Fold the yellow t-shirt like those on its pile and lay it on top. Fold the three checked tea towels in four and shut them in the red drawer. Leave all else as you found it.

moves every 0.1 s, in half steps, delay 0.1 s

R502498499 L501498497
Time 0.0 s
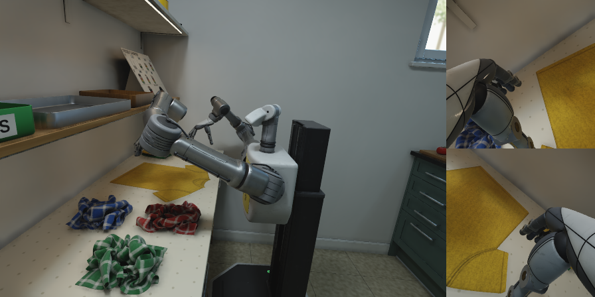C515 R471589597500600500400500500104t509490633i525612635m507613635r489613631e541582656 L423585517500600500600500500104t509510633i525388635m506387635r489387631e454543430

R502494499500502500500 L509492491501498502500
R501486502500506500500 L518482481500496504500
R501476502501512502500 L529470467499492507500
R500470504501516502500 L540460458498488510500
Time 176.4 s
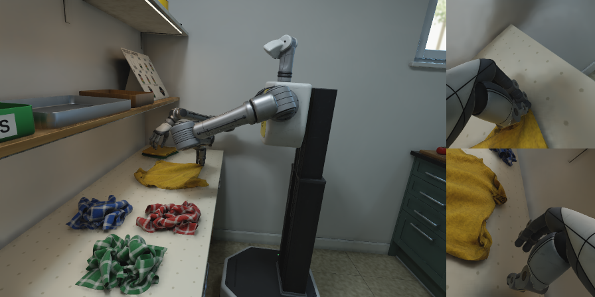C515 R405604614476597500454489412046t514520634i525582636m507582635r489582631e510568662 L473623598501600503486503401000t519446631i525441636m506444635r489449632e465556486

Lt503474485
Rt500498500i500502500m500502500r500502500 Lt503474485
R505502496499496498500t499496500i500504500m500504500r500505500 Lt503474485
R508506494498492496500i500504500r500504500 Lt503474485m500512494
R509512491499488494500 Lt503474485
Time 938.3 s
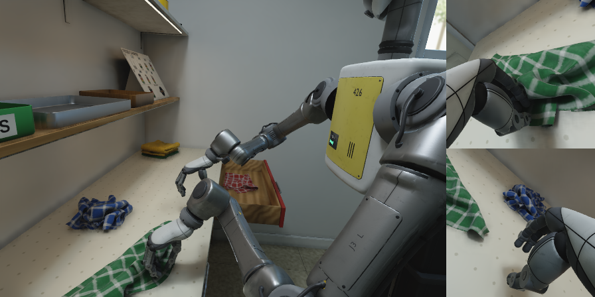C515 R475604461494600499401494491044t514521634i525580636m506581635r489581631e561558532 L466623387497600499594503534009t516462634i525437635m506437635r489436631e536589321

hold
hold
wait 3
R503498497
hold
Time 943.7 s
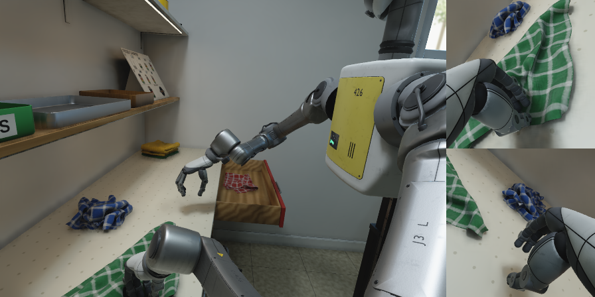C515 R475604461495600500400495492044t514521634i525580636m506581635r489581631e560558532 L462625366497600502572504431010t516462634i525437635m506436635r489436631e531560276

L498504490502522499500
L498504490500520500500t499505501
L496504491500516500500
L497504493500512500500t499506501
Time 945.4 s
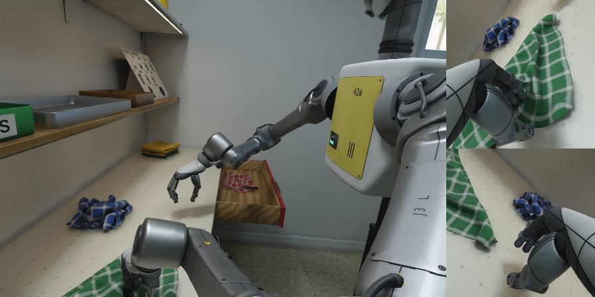C515 R469607453496600499402495482044t514521634i525580636m506581635r489581631e553560527 L461619364498600503562504422043t514479634i525420635m506420635r489419631e526548272

R491504484500494500500 L509486500500470500500
R493506485500494500500 L512486501498470501500
R494506487500494500500 L512488501498470501500
R492504488500494500500 L512488503501472502500
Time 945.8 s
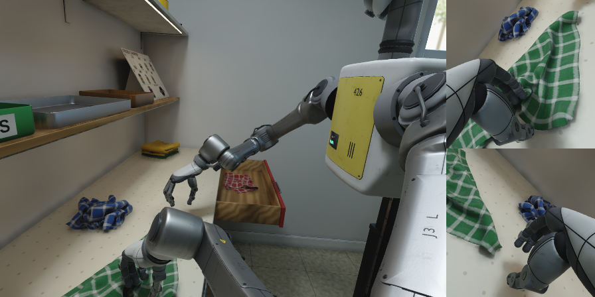C515 R467608449496600499403496478044t514521634i525580636m506581635r489581631e550561525 L462616364497600502578503437043t514479634i525420635m506420635r489419631e531555273

R495502489500494500500 L514490502500472500500
R496502491500494500500 L517490503498472501500
R497502493500496500500 L517494503498472501500
R498502496500496500500 L517496503500474500500
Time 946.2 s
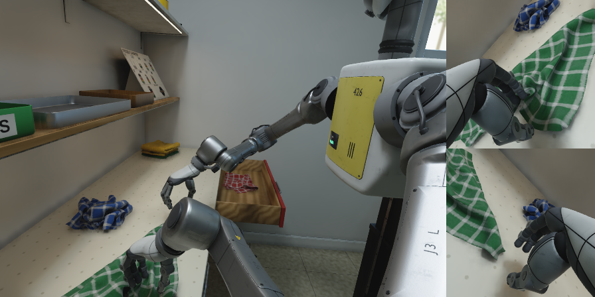C515 R465609447496600499404496473044t514521634i525580636m506581635r489581631e548561524 L465614364497600502589504455043t514479634i525420635m506420635r489419631e534562275

R501500497500496500500 L516498501500478500500
R501500497500496500500 L514498502498484501500e500514513
L510498502498488501500
hold
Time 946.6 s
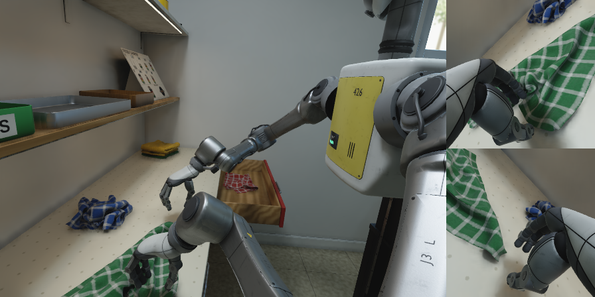C515 R465610446497600499405496470044t514521634i525580636m506581635r489581631e547560523 L468613364496600501596504471043t514479634i525420635m506420635r489419631e537568279

hold
L503498501500500500500
hold
hold
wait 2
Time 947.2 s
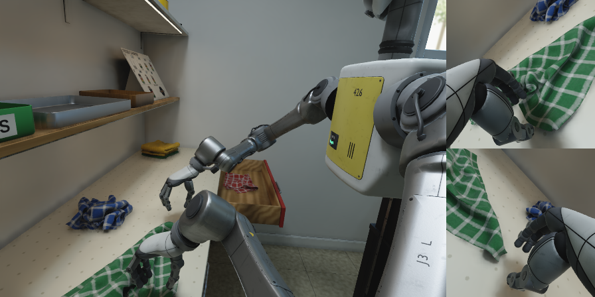C515 R464610446497600499405496470044t514521634i525580636m506581635r489581631e547560523 L468613365496600501596504474043t514479634i525420635m506420635r489419631e537568279

R503498501
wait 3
R497498493500498500500 L501500502500496500500
R492500486 L502500505500490500500
R488502479 L501500508500486500500
R487504475500498500500 L501502511500482500500
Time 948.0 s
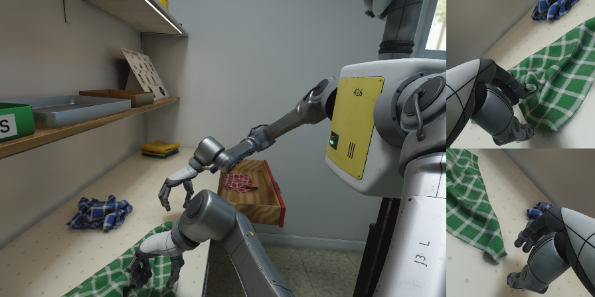C515 R463610445497600499405496469044t514521634i525580636m506581635r489581631e546561522 L468613365496600501597504477043t514479634i525420635m506420635r489419631e537570281

R484504474 L501504513500480500500
R484506474500498500500 L501504513500478500500
R487510475500496500500 L501506511500478500500
R488510479 L501508511500478500500
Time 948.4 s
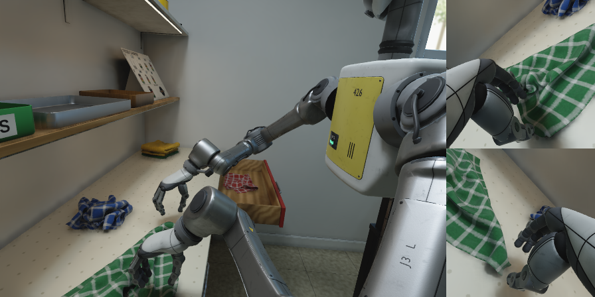C515 R460611440497600499405497468044t514521634i525580636m506581635r489581631e541563518 L468614368496600501600504492043t514479634i525420635m506420635r489419631e536575287

R488510483499498503500 L501508508498478501500
R490514487 L503510507498480501500
R493518490500498500500 L503516507500482500500
R496522491 L502518505500486500500e499510522
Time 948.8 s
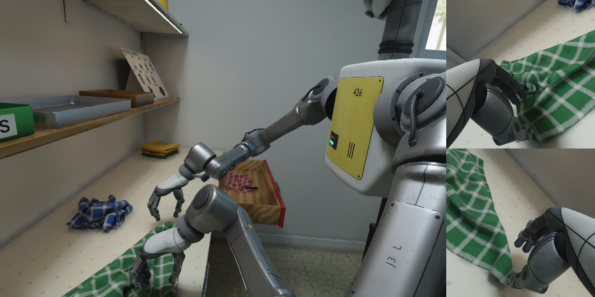C515 R457614436497600499406496466044t514521634i525580636m506581635r489581631e539565514 L468616370497600500600503508043t514479634i525420635m506420635r489419631e537580294

R495524494 L501520502500488500500e499506516
R496524495 L501518502500490500500
R499518498 L503514501500492500500
R502512499 L503510501498494501500
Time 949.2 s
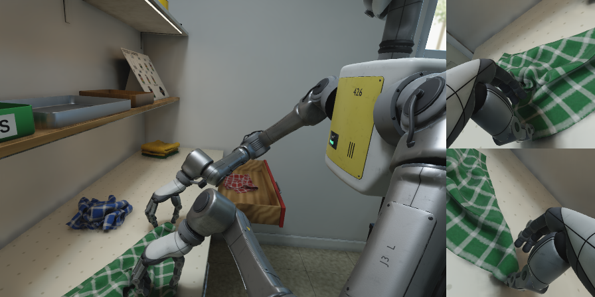C515 R455620434497600499406497465044t514521634i525580636m506581635r489581631e539567511 L468621371497600500598503518043t514479634i525420635m506420635r489419631e538582298

hold
R502500499 L502500499500500500500
hold
hold
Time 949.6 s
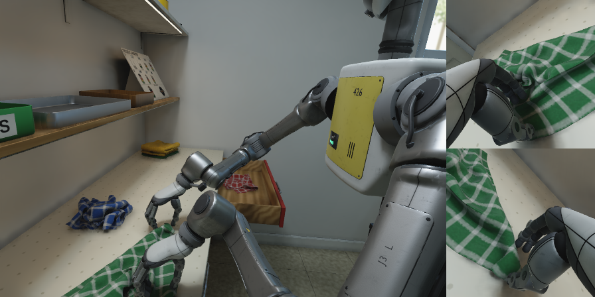C515 R455622434497600499406497465044t514521634i525580636m506581635r489581631e539568511 L468622371497600499598503520043t514479634i525420635m506420635r489419631e538583299

R502506495500502500500 L503504501
R501512493501502502500 L503508503
R502508495
L503500501501500502500
